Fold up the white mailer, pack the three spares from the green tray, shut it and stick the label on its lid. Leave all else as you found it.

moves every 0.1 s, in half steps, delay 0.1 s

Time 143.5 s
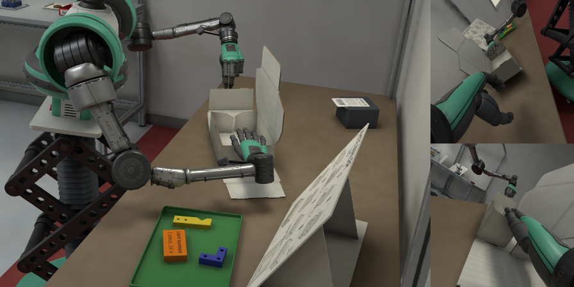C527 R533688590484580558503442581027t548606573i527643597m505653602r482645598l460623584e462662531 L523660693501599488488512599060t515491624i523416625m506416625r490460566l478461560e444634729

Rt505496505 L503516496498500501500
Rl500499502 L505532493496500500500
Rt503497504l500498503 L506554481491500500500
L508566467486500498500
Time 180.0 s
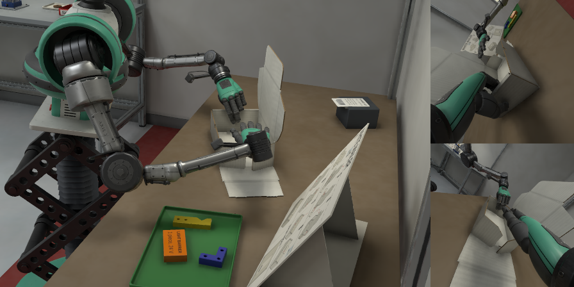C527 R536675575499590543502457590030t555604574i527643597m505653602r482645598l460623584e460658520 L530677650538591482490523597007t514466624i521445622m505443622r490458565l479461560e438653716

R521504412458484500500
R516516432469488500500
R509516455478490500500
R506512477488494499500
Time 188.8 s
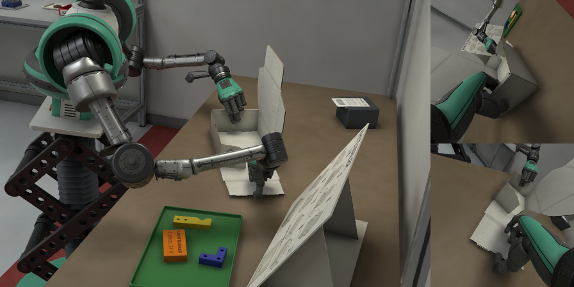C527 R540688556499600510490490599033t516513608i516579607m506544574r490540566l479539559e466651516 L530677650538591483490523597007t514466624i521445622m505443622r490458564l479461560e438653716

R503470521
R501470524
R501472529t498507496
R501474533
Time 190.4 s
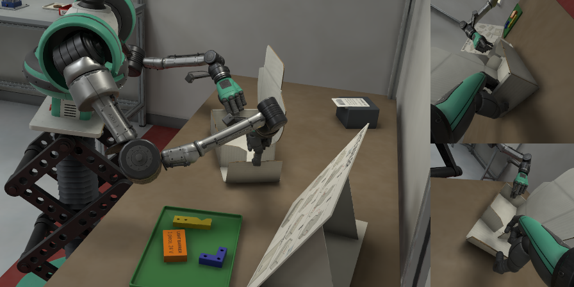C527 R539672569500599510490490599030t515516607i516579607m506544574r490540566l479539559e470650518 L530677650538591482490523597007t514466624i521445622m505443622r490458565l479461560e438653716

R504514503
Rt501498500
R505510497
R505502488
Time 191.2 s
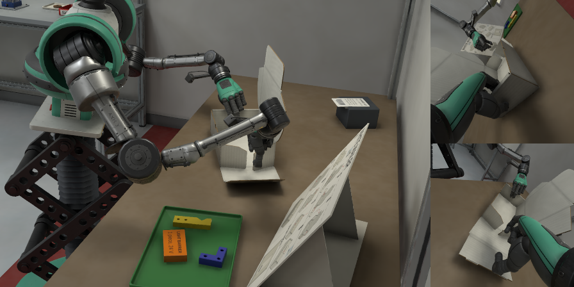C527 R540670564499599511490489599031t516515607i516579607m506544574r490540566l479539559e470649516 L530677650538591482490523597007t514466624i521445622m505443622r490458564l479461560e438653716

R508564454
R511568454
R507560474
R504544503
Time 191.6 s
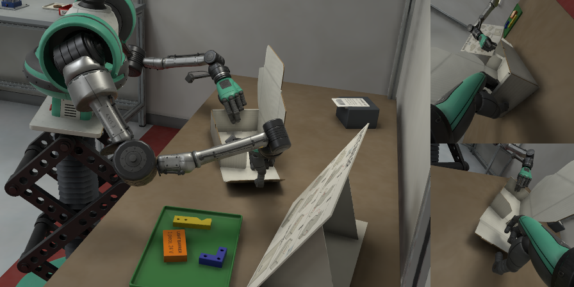C527 R541681555499599511490489599031t516515607i516579607m506544574r490540566l479539559e467649514 L530677650538591482490523597007t514466624i521445622m505443622r490458564l479461560e438653716

R500530527
R500520531
R501514524
hold
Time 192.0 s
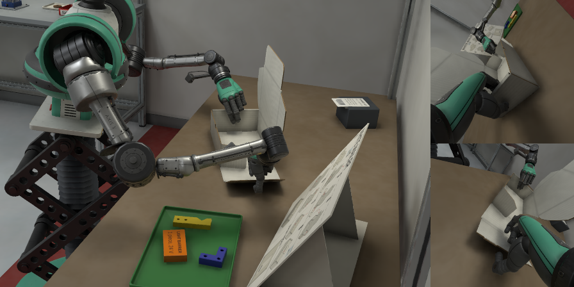C527 R540686559499599510490490599031t516515607i516579607m506544574r490540566l479539559e467651516 L530677650538591482490523597007t514466624i521445622m505443622r490458564l479461560e438653716

hold
R503504501
hold
Rt500503499i500497500
R503502501t500505499i500495500
R502500504501500497500
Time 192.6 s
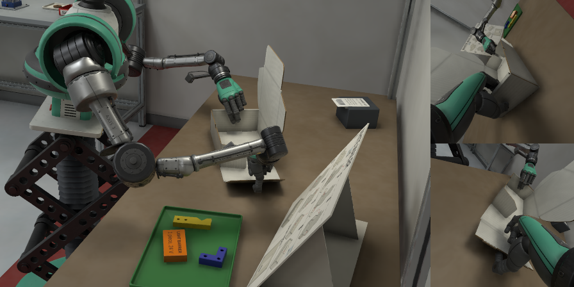C527 R540686560499599510490490599030t516516607i516578607m506544574r490540566l479539559e467651516 L530677650538591482490523597007t514466624i521445622m505443622r490458564l479461560e438653716

R502498504t501505500i501495500
R502500504500500496500i501495500
R500498504502502495500i501495500
R499496507501502493500t500502500i500495500
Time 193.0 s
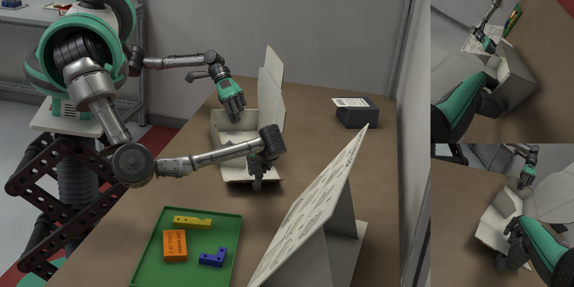C527 R540685560501599511490489599021t517521607i517572607m506544574r490540566l479539559e466651516 L530677650538591482490523597007t514466624i521445622m505443622r490458564l479461560e438653716

R499494507503502492500i500495500
R498492510504500489500t500502499i500495500
R496490511504500489500t500498499i501495500
R499488512503502488500t500498500i501495500
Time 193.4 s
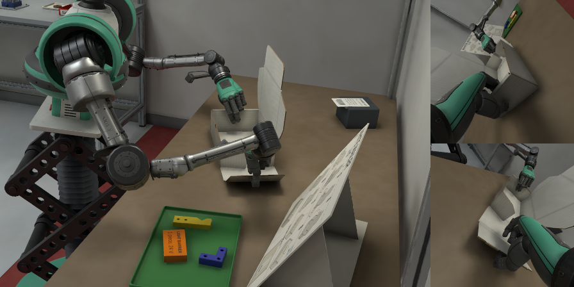C527 R539683562508599512490488599017t516523607i517566608m506543574r490540566l479539559e463652515 L530677650538591482490523597007t514466624i521445622m505443622r490458564l479461560e438653716

R501488511503502488500i501495500
R500490509505502487500i500495500
R501492506503502488500i500495500
R501494506504502489500i500495500
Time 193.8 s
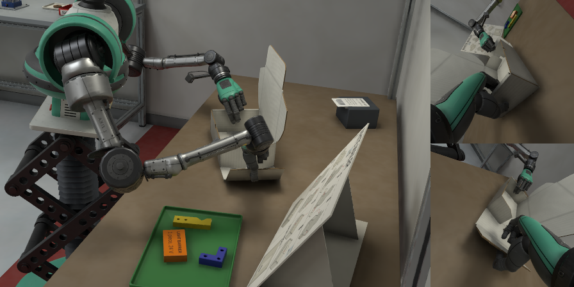C527 R539680564517598514490487599016t516521607i518560608m506543574r490540566l479539559e459654513 L530677650538591482490523597007t514466624i521445622m505443622r490458564l479461560e438653716

R503496505i501495500
R504498505502500495500i501495500
R504500503t500501499i500499499
R502502504501500497500t500506498i500497497m500500499r500500499l500500499
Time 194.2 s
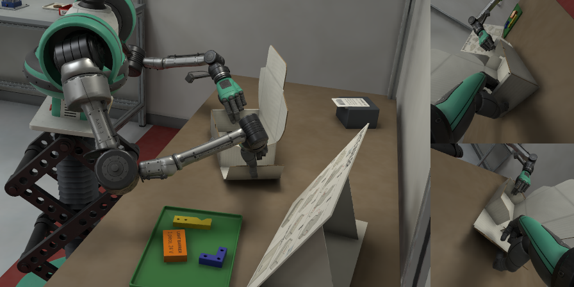C527 R539678565523596516490486599013t517521607i519554608m506543574r490540566l479539559e457654513 L530677650538591482490523597007t514466624i521445622m505443622r490458564l479461560e438653716

Rt500511497i501493495m500500497r500500497l500500497
Rt501516495i502489492l501500497
R503504501500500500500i502491494m500500497r500500497l501501497
Rt502513496i502490496m500500497r500500497l501501498
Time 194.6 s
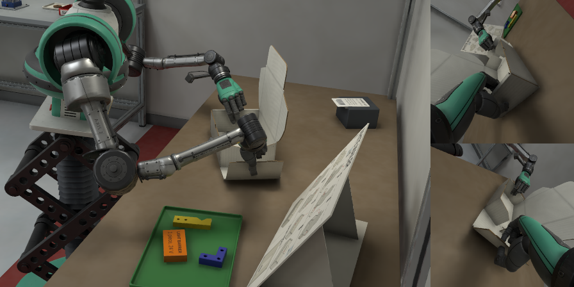C527 R539678565524596516490486598000t517530605i520547603m506543572r490540564l479539557e456654513 L530677650538591482490523597007t514466624i521445622m505443622r490458564l479461560e438653716

Rt502511495i502489495m500500497l501501498
Rt502511494i503487493m500500497r500500497l500500498
Rt502512493i503486491m500500497l500500498
R506506499498500501500t502511492i503486490m500500497r500501497l500500498
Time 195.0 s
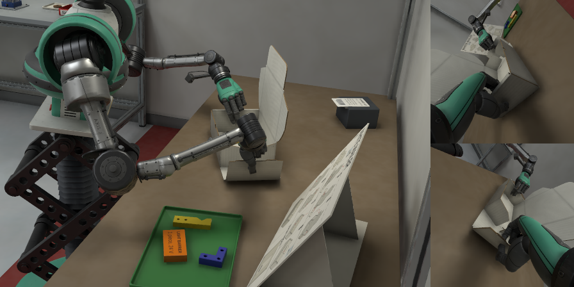C527 R539677565524596516490486598000t517534607i520548606m506544568r490540560l479540554e456654513 L530677650538591482490523597007t514466624i521445622m505443622r490458564l479461560e438653716

R505506506490500503500
R505506515479498508500m500500497r500501498l500501498
R502508532461494515500
R500510547443490521500m500501498r500501498
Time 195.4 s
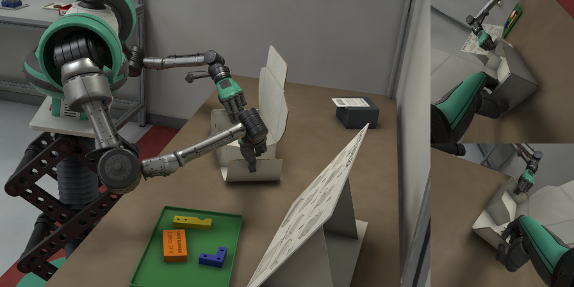C527 R539678567521598508489494599000t517534607i520548606m506544564r490541558l478541552e459654513 L530677650538591482490523597007t514466624i521445622m505443622r490458564l479461560e438653716

R499510558432490520500
R499510561425492514500
R499494561432496502500r499501499l500501500e582462562
R497476557446500489500e568452544
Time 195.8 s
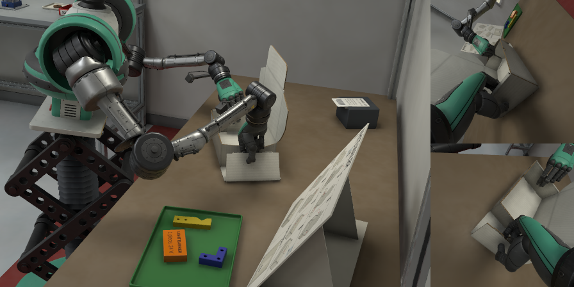C527 R537678575510593464481538591000t518534607i520548607m506545563r490541555l478541551e476648522 L530677650538591483490523597007t514466624i521445622m505443622r490458564l479461560e438653716

R498464546470502484500e547452515
R499450534495502485500t500512491i504486487r500501500e526466498
R499446530514500484500
R498448532525500483500
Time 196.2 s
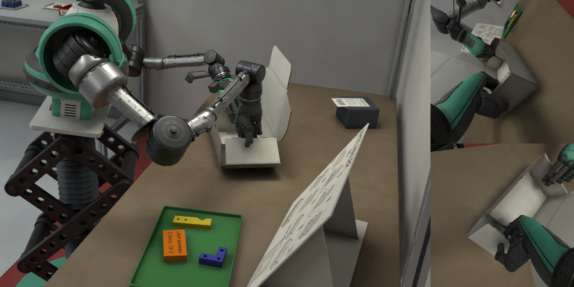C527 R537669582519583448487554583000t518534607i520548607m506545563r490543556l478542551e485640526 L530677650538591482490523597007t514466624i521445622m505443622r490458564l479461560e438653716

R497458539523498484500
R497466548518496487500
R497482548507496492500
R500494540496498495500
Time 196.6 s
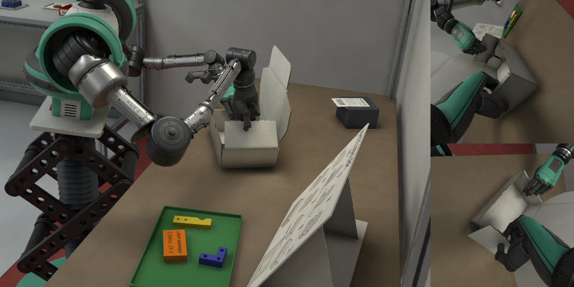C527 R536661591529587460491544590000t519534607i520548607m506545563r490543556l478542551e485640525 L530677650538591482490523597007t514466624i521445622m505443622r490458564l479461560e438653716

R501504524
R503504512496498500500t499511492i504486487
hold
hold
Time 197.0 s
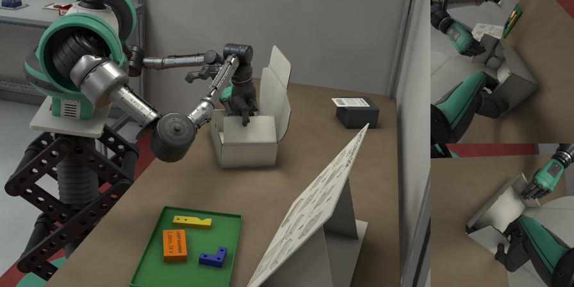C527 R536660595530585457491547588000t519534607i520548607m506545563r490543556l478542551e487639530 L530677650538591482490523597007t514466624i521445622m505443622r490458564l479461560e438653716

hold
Rt499508493
Rt498507497i501493497m500499503
Rt499497509i498508513m499498519r500500501
Rt498477518i499535521m498518551r500498503l501499502
Rt496461516i501548517m499551558r500499505l501499503
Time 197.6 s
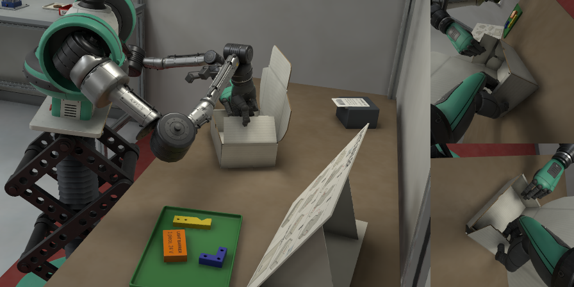C527 R536660595530585458491547588000t518533609i520548610m506542568r490543556l478542551e487639530 L530677650538591482490523597007t514466624i521445622m505443622r490458564l479461560e438653716

Rt496463507i503541505m499559541r500498505l501498504
Rt499479500i505524498m502542513r500499504l501498506
R503504501t501489498i504514497m502520500r500500502
Rm501510499r500500502l500499504
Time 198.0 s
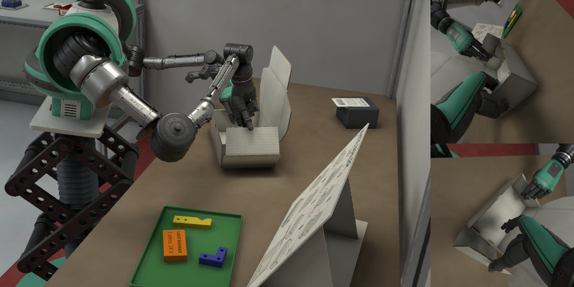C527 R536660595530585458491547588089t514493624i521598626m505597626r490541561l479540556e487639530 L530677650538591482490523597007t514466624i521445622m505443622r490458564l479461560e438653716

Rt500497499r500500502
Rr500500502
R505502496503502501500t500508501i500495501m500495500r500500503
R505496488509502505500t500514502i500490501m500489500
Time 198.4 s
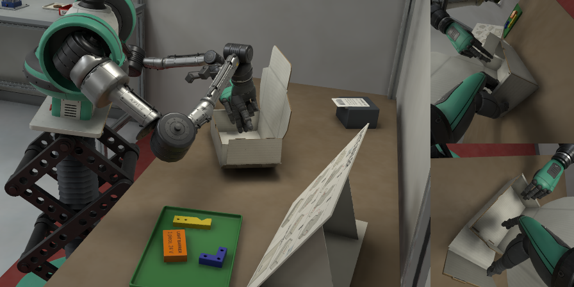C527 R536660595530585458491547588096t515488623i524604625m506606625r490541564l478539560e487639530 L530677650538591482490523597007t514466624i521445622m505443622r490458564l479461560e438653716

R507484474520502508500t500515501i500490500m500488500
R510470453536502514500t500512500i500494499m500488500
R513458431549502518500t500509500i500493499m500488500
R516452414555502522500t500505500i500497500m500495500
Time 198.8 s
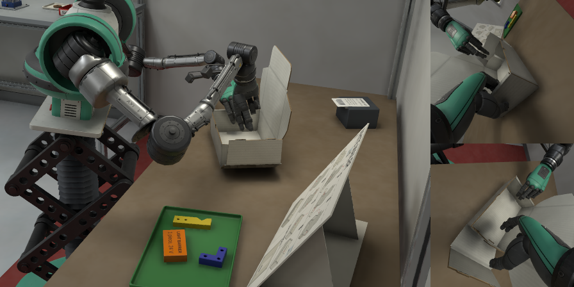C527 R536656591526592469490534593074t515504625i524592626m506594625r490541566l479539560e484640525 L530677650538591482490523597007t514466624i521445622m505443622r490458564l479461560e438653716

R517460403552504524500i500496500m500495500
R520486390536504523500i500496500
R522512380519500522500
R522526376510498520500i500501500
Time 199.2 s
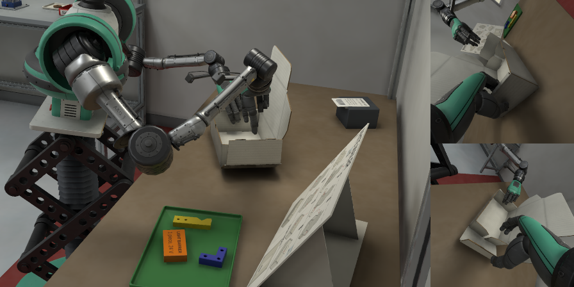C527 R538648573512599501490500599063t515509625i524587626m506586625r490541566l479539560e475640513 L530677650538591482490523597007t514466624i521445622m505443622r490458564l479461560e438653716

R519536384509500518500t500508499i500498500m500496499r500500498l500500499
R515554408509500513500t500501500i500499500m500499500r500499500
R512574438510500511500t500507500i500495500m500496500r500500499
R509592469512500505500t500496500i500499500m500502500r500500501l501500500
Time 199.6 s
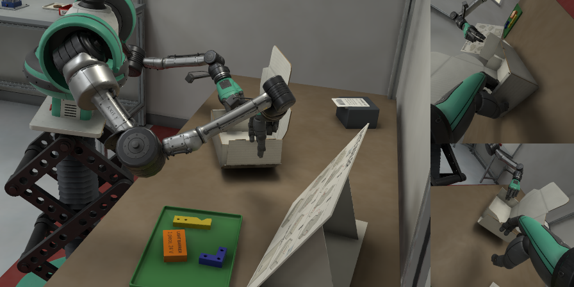C527 R541655551501600510490490599056t515513624i524585626m506583625r490540565l478539559e471639508 L530677650538591482490523597007t514466624i521445622m505443622r490458564l479461560e438653716

R505596497512500503500
R501580529514500502500
R498554550517500503500
R496532564519500502500
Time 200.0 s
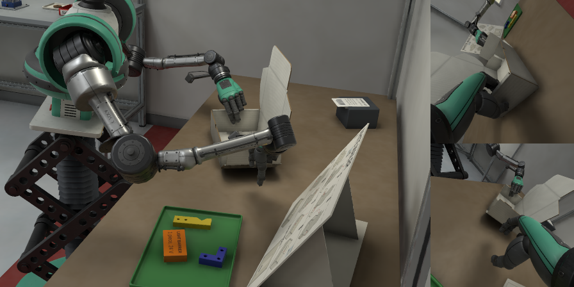C527 R541671549498598519490481598059t515510624i524584626m506584625r490540566l479539559e468644509 L530677650538591482490523597007t514466624i521445622m505443622r490458564l479461560e438653716

R496518569520500499500
R495508567521500498500
R496502564525502497500
R495498563531504496500
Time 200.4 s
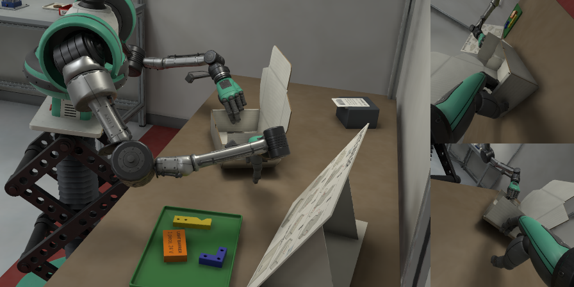C527 R539675562498595532490468594059t515510624i524584626m506584625r490540566l479539559e466649514 L530677650538591482490523597007t514466624i521445622m505443622r490458564l479461560e438653716

R493496563537506493500m500501501
R494490561540508491500
R494480556542510491500
R494468547543512488500
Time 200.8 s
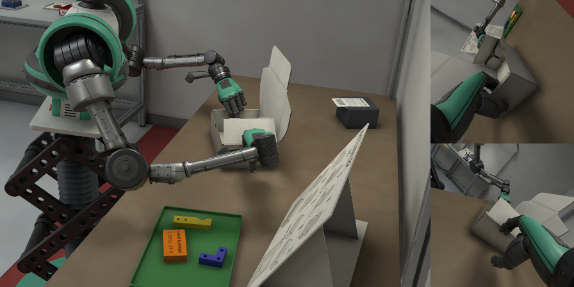C527 R538673575504584553492447584059t515509624i524583626m506584625r490540566l479539559e461656519 L530677650538591482490523597007t514466624i521445622m505443622r490458564l479461560e438653716

R493468546538514486500i500502500
R492480553527514487500i501508500
R494500556512512488500i501514500
R496526546494514487500i501511500
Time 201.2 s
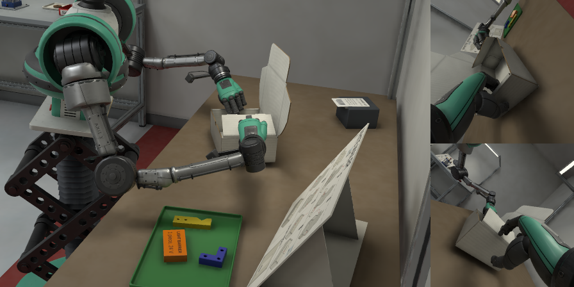C527 R537666585517568572493428569057t515509624i523578625m506585626r490540566l479539559e454663525 L530677650538591482490523597007t514466624i521445622m505444622r490459563l479461560e438653716

R496540529480512485500i500505500
R496548520468508489500
R498546514465502493500i500499500
R497538508470500497500
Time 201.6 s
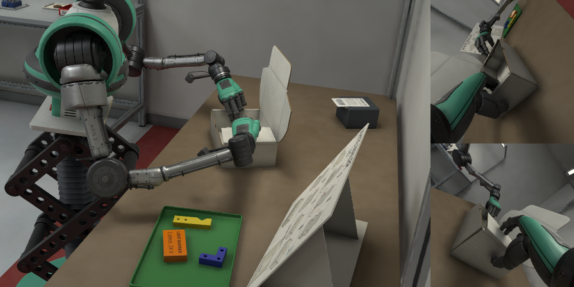C527 R536672592528573562492437577063t515509624i524589625m506585626r490540566l479539559e448665526 L530677650538591483490523597007t514466624i521445622m505444622r490458563l479461560e438653716

R497528504479500499500i500497500m500499499
Ri500496500
hold
Ri500496501
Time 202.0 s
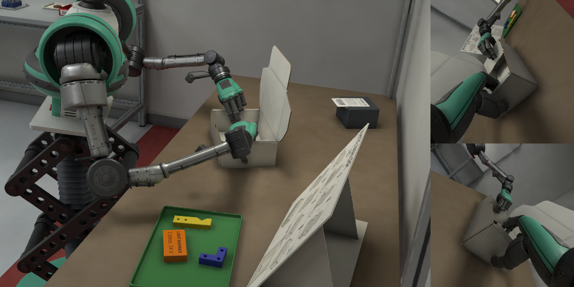C527 R535677592529581551491450586062t515509624i524588625m506585625r490540566l479539559e449664524 L530677650538591483490523597007t514466624i521445622m505444622r490458563l479461560e438653716

Ri500496501
Ri500495500
Ri500495500
hold
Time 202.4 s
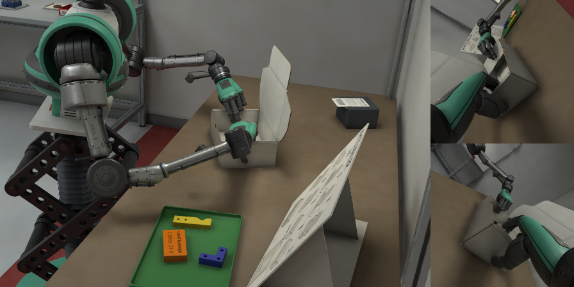C527 R535677592529581551491450586061t515509624i524586626m506584625r490540566l479539559e449664523 L530677650538591483490523597007t514466624i521445622m505444622r490459563l479461560e438653716

hold
Rt500498500i500498500m500502500
R501512502t500493500i500504500m500507500
R502516504503500501500i500505500
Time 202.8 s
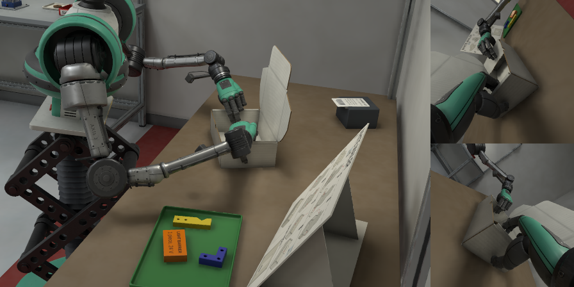C527 R535677592529581551491450586062t515508624i524585626m506585625r490540566l479539559e449664523 L530677650538591483490523597007t514466624i521445622m505444622r490459563l479461560e438653716

R501520506507500501500i500505500
R502524508508500503500i500503500r500499501
R502530513i500502500
R501532515502498504500
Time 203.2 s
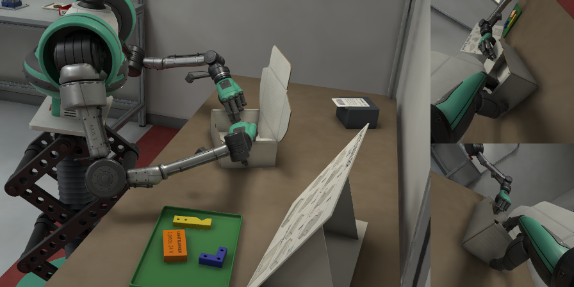C527 R535677593530579554491446584074t515502624i524592625m506591625r490541564l479539559e448665525 L530677650538591483490523597007t514466624i521445622m505444622r490458563l479461560e438653716

R499534516
R499536516r500499504
R497536517i500499500
R497536517
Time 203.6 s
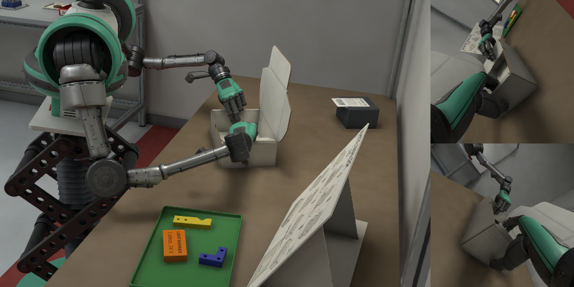C527 R535677594531578554491446583075t515502624i524593625m506591625r490541560l479539559e448665525 L530677650538591483490523597007t514466624i521445622m505444622r490458563l479461560e438653716

R497536517i500498500
Rr500499508
R496536515r500499509
Rr501499510
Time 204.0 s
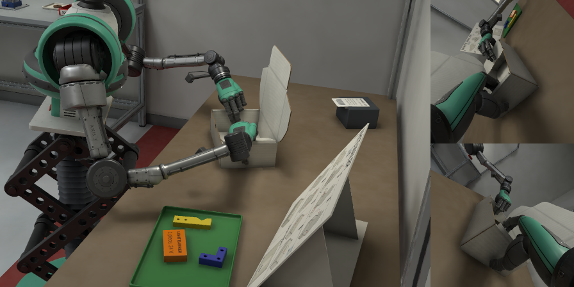C527 R535677595531578554491446584074t515502624i524592625m506591625r489541559l479539559e448665526 L530677650538591483490522597007t514466624i521445622m505444622r490458563l479461560e438653716

Ri501498500r501499511
R497536512i500499500r501499512
hold
Rr500500512
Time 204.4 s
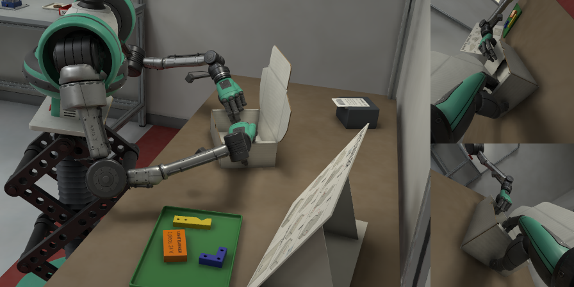C527 R535678595531578554491446584074t515502624i524591625m506591625r490540562l479539559e448666526 L530677650538591483490522597007t514466624i521445622m505444622r490458563l479461560e438653716

Ri497487500m498490500
Ri499492501m497493502
Ri501494502m497494503r500500508
Ri501494501m499494502r500500507 L497536499
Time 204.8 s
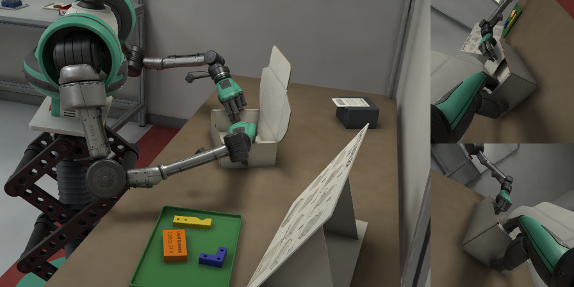C527 R535678595531578554491446584066t515502624i522582626m504584626r490540563l479539559e448666526 L530677650538591483490522597007t514466624i521445622m505444622r490458563l479461560e438653716

Ri500494501m500492501
Ri499492500m500490500
Ri499492500m500491500
Ri500492500m500490499
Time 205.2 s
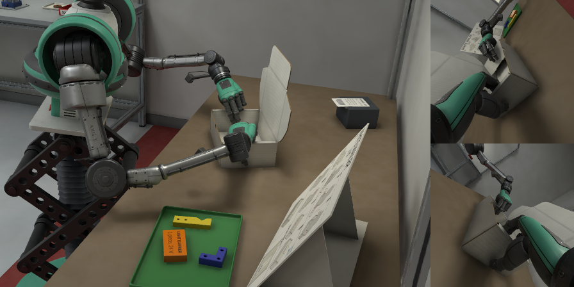C527 R535678595531578554491446584058t515502624i523575627m503575628r490540563l479539559e448666526 L530677650538591483490523597007t514466624i521445622m505444622r490458563l479461560e438653716

Ri500492500m500490499
Ri500493500m501490498r500500505
Ri499493500m501490498
Ri499490498m501490498
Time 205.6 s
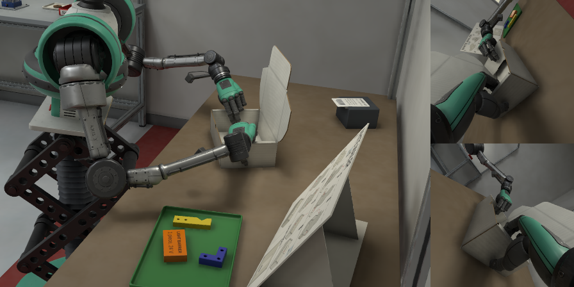C527 R535678595531578554491446584048t515501624i522566627m504564626r490541562l479539559e448666526 L530677650538591483490523597007t514466624i521445622m505444622r490458563l479461560e438653716

hold
hold
hold
hold
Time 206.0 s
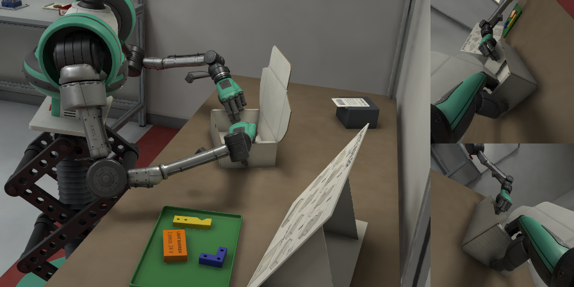C527 R535678595531579554491446584041t515501624i522558626m504557625r490541561l479539559e448666526 L530677650538591483490523597007t514466624i521445622m505444622r490458563l479461560e438653716

R504510503500500504500t500506500i502499499m502499499r500499505
R502512504t500515500i501495498m502496498r500499503l500501499
R502512504500498504500t501522499i500492497m501492496r500500499l501500497
R503512501497498504500t501521499i499492497m500492496r500501498
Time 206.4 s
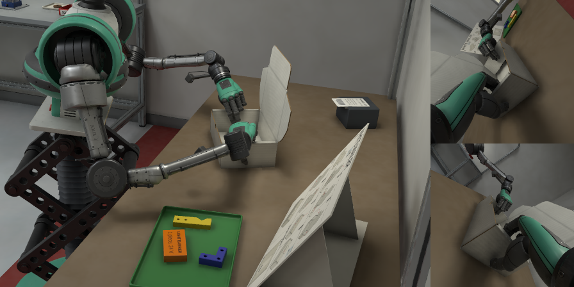C527 R535678595530579553491447584037t515504624i523555624m506555624r490541562l479539559e448665525 L530677650538591483490523597007t514466624i521445622m505444622r490458563l479461560e438653716

R504510498493498504500t502515500i500498499m500497498r500501498l501500497
R504508498489500501500t502506500i501504501m500503501r500500498l500500498 L497536499
R505506497487500502500i501505502r500499500l500501499
R505504496485500501500t501507500i500501501m500499501
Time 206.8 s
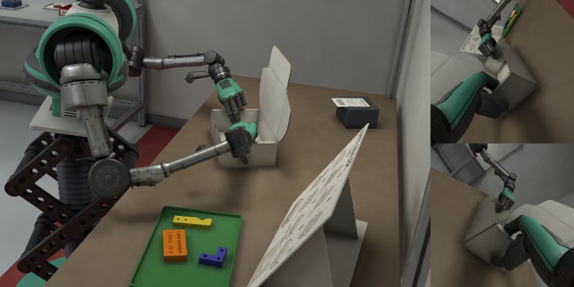C527 R535678594530583548491453588030t515509624i523554624m506553623r490542559l479539555e449664524 L530677650538591483490523597007t514466624i521445622m505444622r490458563l479461560e438653716

R505504491483500502500t501509500i499493500m500493500
R506504490480500501500t501509500i499490499m500490499
R506502490480498501500t501510499i499489498m499489497r500500499l500501499
R505502488479498499500t499511499i499491498m499490497r500501498l500501498
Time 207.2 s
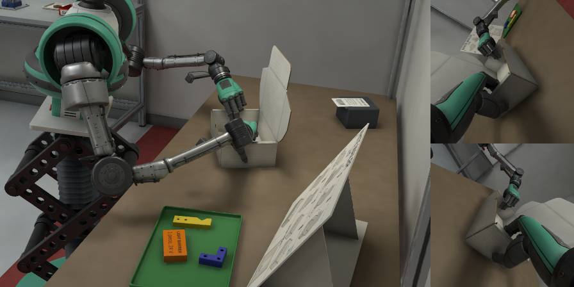C527 R535678592529588537491464593017t516518624i523549625m506550625r490541560l479540555e452662522 L530677650538591483490523597007t514466624i521445622m505443622r490458563l479461560e438653716

R507502488484500499500t499511498i499493498m499491497
R508502489487500500500t499510498i498494498r500501498l500501498
R508502489489500501500t500504500i498495498m499493497r500501498l500501498
R506502490491500500500t500499500i498496498m500494496
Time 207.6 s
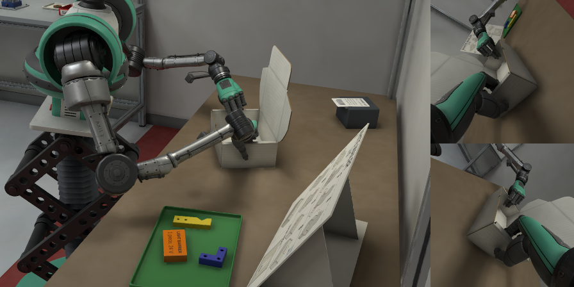C527 R536678591529592528490474596006t516527623i524547625m506548626r490542558l478541553e455660520 L530677650538591483490523597007t514466624i521445622m505443622r490458563l479461560e438653716

Rt500496501m500494497
Rt500495501i499496499m500494497r500499501l501499501
Rt499504502i500504501m499507499r500498506l501498505
Rt500509501i500513501m499512498
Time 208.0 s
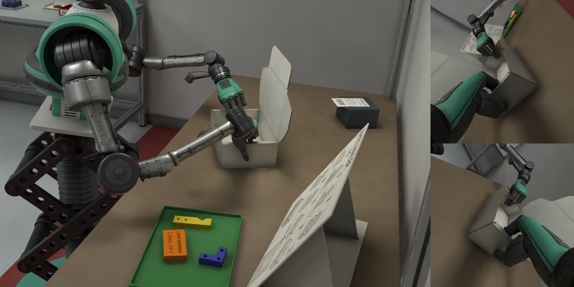C527 R536678590529592525489477597011t515523624i524549625m507550627r490542557l478541552e456659519 L530677650538591483490523597007t514466624i521444622m505443622r490458563l479461560e438653716

Ri499514499m499513499
Ri499509500m499505499
Rt502516495i498501499m498498499
Rt502520493i498492498m498492497
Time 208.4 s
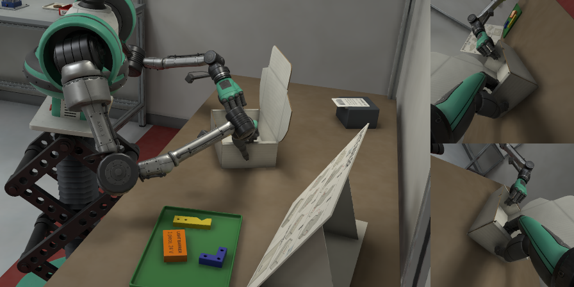C527 R536678589529592525490477597017t515532625i524564626m506564626r490541562l478540557e456659519 L530677650538591483490523597007t514466624i521445622m505443622r490458563l479461560e438653716

Ri498492497
Ri498492498m500493497
Rt503513495i498492497
Ri499492497
